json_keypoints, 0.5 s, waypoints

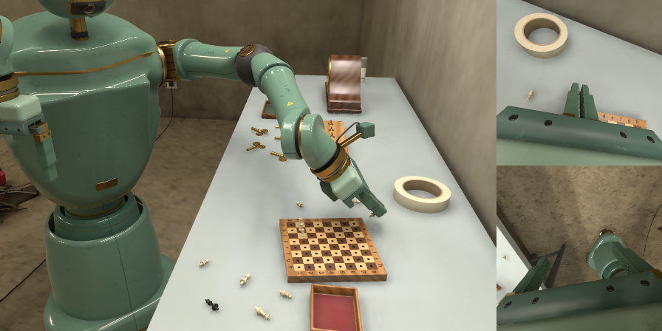R 486 -227 967, 0 0 -100, -77 -64 0, 110. L 800 304 846, 41 58 -71, 81 -59 -1, 5. Camera 1190 -290 1283, -71 53 -46, 60 80 -1
{"right": {"points": [485.9, -226.2, 1087.1, 535.6, -184.9, 966.9, 436.0, -268.5, 967.3]}, "left": {"points": [750.7, 234.7, 931.1, 809.9, 296.7, 846.2, 789.8, 311.3, 846.4]}}

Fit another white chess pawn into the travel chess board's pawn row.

{"right": {"points": [486.0, -226.1, 1087.0, 535.6, -184.8, 966.7, 436.1, -268.3, 967.2]}, "left": {"points": [748.7, 233.5, 915.7, 809.1, 294.5, 830.9, 787.3, 310.2, 830.9]}}
